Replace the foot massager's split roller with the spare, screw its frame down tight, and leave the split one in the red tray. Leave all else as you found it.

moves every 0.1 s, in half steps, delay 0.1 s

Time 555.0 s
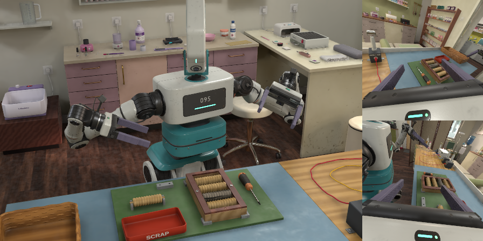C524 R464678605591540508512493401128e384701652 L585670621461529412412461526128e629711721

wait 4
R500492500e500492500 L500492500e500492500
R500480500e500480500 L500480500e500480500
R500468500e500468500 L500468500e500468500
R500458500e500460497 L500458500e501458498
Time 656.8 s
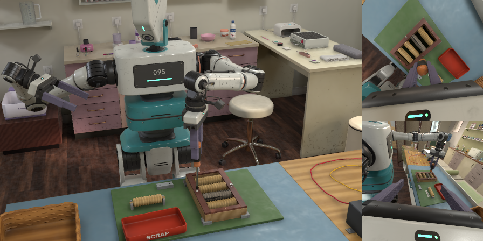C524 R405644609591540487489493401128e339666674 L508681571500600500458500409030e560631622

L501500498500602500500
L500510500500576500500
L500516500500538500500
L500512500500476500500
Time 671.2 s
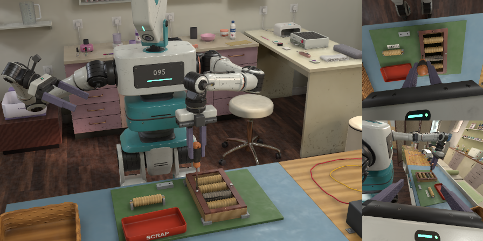C524 R405644609591540487489493401128e339666674 L508681571500600500597500524030e560631622

L500498500500594500500
L500500500500596500500
L500500500500598500500e500496500
L500500500500598500500
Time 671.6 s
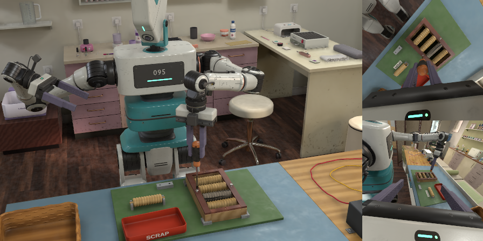C524 R405644609591540487489493401128e338666674 L508680571500600500589500454030e560631621

L500500500498598499500
L502500501498598499500
L502500501500598500500
L500500500500596500500
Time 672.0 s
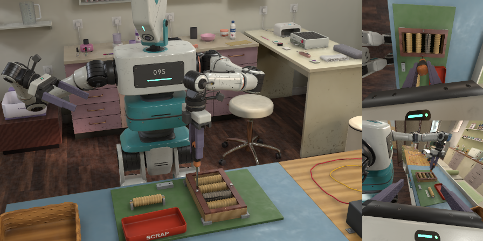C524 R405644609591540487489493401128e339666674 L508680571500600500533500406030e560631622

L500500500500596500500e498494499
L500500500500598500500
L501498498500598500500
L500500500500598500500e502480504
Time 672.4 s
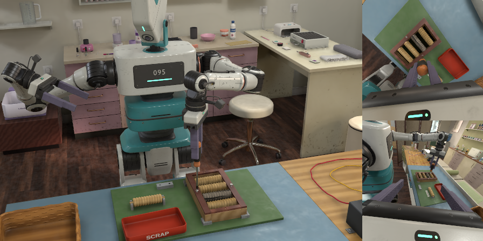C524 R405644609591540487489493401128e338666674 L508680571500600500460500408030e560631622

L500500500500598500500
L500500500500592500500
L500510500500568500500e503502500
L500518500500542500500
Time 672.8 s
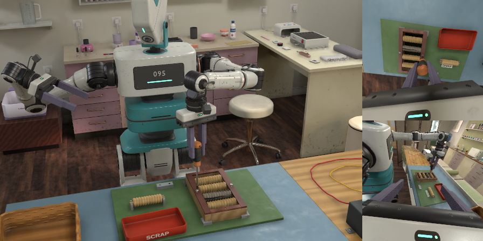C524 R405644609591540487489493401128e338667673 L508681571500600500410500456030e560629622

L500512500500520500500
L500508500500506500500
hold
hold
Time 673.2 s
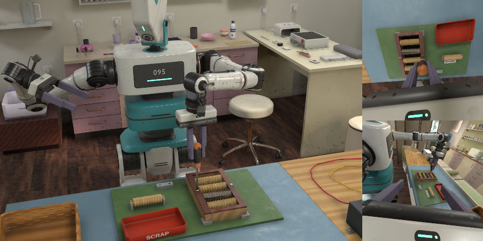C524 R405644609591540487489493401128e339666674 L508682571500600500405500469030e561629622

L500508500500454500500
L500508500500410500500
L500508500500396500500e500502500
L500508500500394500500e502500501
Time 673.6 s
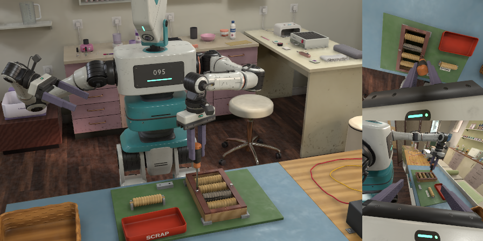C524 R405644609591540487489493401128e339666674 L508682571500600500426500432030e561629622

L500508500500394500500e502500501
L500508500500394500500e502500501
L500508500500394500500e500502500
L500508500502394501500e502500501
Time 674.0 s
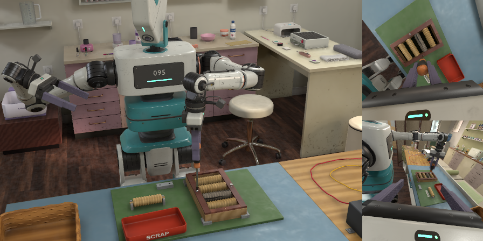C524 R405644609591540487489493401128e338666674 L508682571501600500497500400030e560629622

L500508500500394503500e503498502
L500508500500394500500
L498508499500394500500
L501508498500394500500
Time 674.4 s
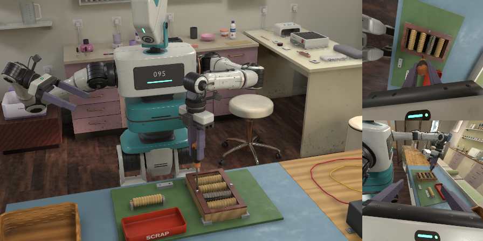C524 R405644609591540487489493401128e338667673 L507682571501600500569499428030e560628622

L501508498499392502500
L501508498499392502500e504498501
L500508497500394500500e502494501
L500508497500402500500e498498499
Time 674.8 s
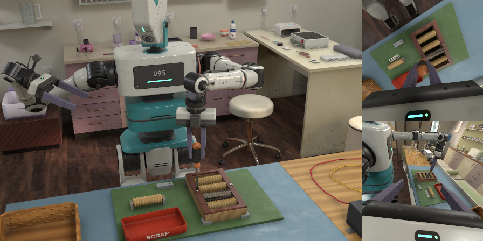C524 R405643609591540487489493401128e338667673 L508682571500600500600500499030e561628622

L501508498500438500500e502502501
hold
hold
hold
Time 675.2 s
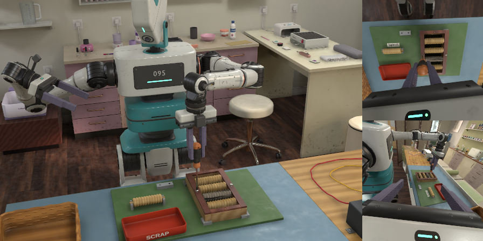C524 R405644609591540487489493401128e338667673 L508682571500600500594500535030e560627622

L500500500500500500500
L500492500500504500500
L500482500
L500476500500508500500
L500484500500544500500
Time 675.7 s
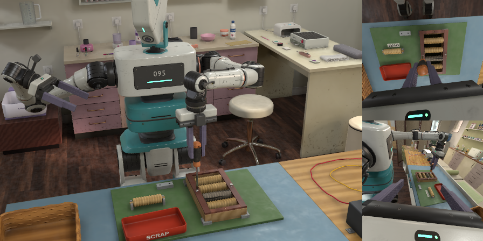C524 R405644609591540487489493401128e338667673 L508680571500600500594500533030e560626622

L500496500500582500500
L500500500500596500500e500500500
L499500502500600500500
L500500500500602500500
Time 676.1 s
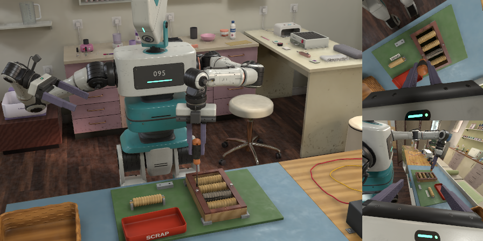C524 R405644609591540487489493401128e338667673 L508678571500600500600500491030e560626622

L500500500500602500500
L500500500498600499500e503498502
L500500500498602499500
L502500501500602500500
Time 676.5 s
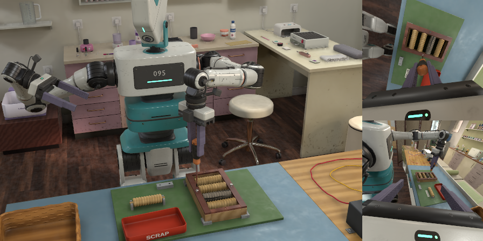C524 R405644609591540487489493401128e338667673 L507678571500600500557500418030e560626622

L502502501500602500500
L500500500500602500500
L500500500500600500500e498498499
L500500500500600500500
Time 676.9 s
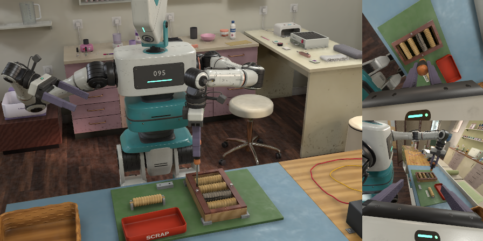C524 R405644609591540487489493401128e338667674 L508678571500600500482500402030e560628622

L503498500498594499500
L504500501497560498500
L510500502493522495500
L521498505487508494500
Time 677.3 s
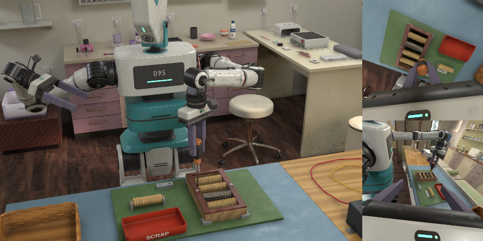C524 R405644609591540487489493401128e338666674 L508678571501600499427500432030e561628622

L531496507480506491500
L539498508475508487500
L545500510473510486500e549490532
L544504511472510485500
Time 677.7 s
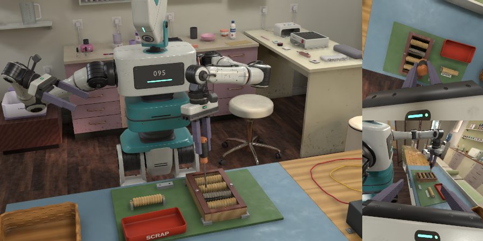C524 R405644609591540487489493401128e338666674 L513677572507599487423496436030e568627627

L545508512472510485500
L546512511472510485500
L545516510472510485500
L544520511472510485500
